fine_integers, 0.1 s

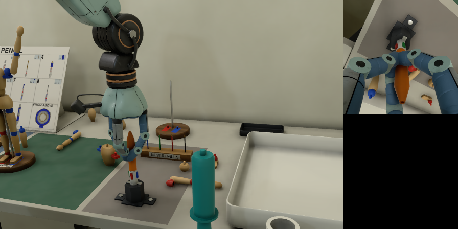R 343 -66 875, -1 0 -100, 94 33 -1, 1, tips 0 -7 145, 5 -1 142, -8 -11 142. Base. Camera -174 -542 1202, 78 54 -33, 56 -83 -4
34333,-6600,87495,-18075,-25582,28,95,0,-677,14532,527,-139,14216,-755,-1085,14239,0,0,0

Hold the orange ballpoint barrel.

35141,-6605,87591,-11507,-29221,-6,2520,0,1595,13013,-1754,-1050,12331,2163,-1283,12205,2,18,4
